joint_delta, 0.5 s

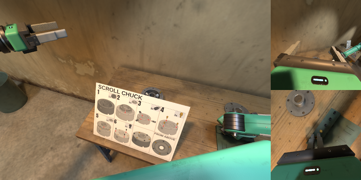R joints 72 92 -122 129 -154 74 136, 305 -552 45, 15 -52 -84, -96 -27 0, 9. L joints 51 54 -31 119 -77 39 -10, 577 149 508, 43 -90 -7, -89 -44 14, 110. Torso joints 724. Base. Camera 130 -16 691, 63 -12 -76, -19 -98 0

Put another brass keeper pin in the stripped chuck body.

R536536580563584522331491 L500499500499500500499500 B500500500
